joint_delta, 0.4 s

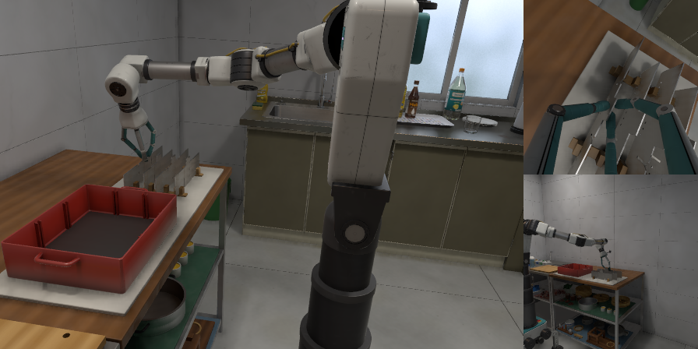R joints 64 45 -60 53 -137 89 3, 649 -537 96, 1 -44 -90, -100 -2 0, 9, tips 0 -8 200, 10 6 199, -10 6 199. Torso joints 440. Base. Camera 75 670 551, 14 -92 -36, -98 -17 6

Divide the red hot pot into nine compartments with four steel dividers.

R500500500499500499500494t500501499i495497500m501499500 B500500500
